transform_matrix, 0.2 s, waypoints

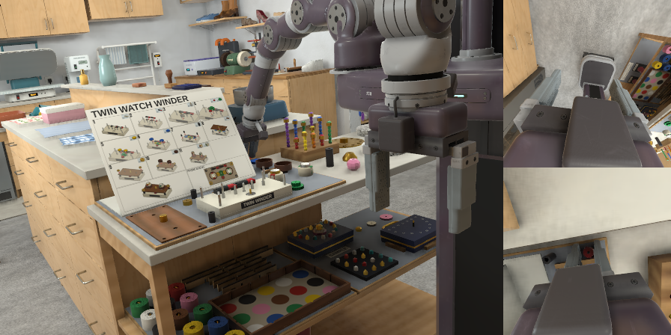R -37 -782 27, -1 -38 -93, -100 4 0, 27. L 404 175 195, 0 0 -100, 0 -100 0, 94. Base. Camera 842 469 401, -56 -79 -26, -79 60 -10
right matrix: -0.034 -0.999 -0.013 -0.037 -0.925 0.036 -0.377 -0.782 0.378 -0.001 -0.926 0.027; gripper: 0.027
left matrix: 1.000 0.000 -0.001 0.404 0.000 -1.000 0.001 0.175 -0.001 -0.001 -1.000 0.195; gripper: 0.094
base: 0.000 0.000 0.000

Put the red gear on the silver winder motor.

left matrix: 1.000 0.000 -0.001 0.404 0.000 -1.000 0.000 0.175 -0.001 0.000 -1.000 0.195
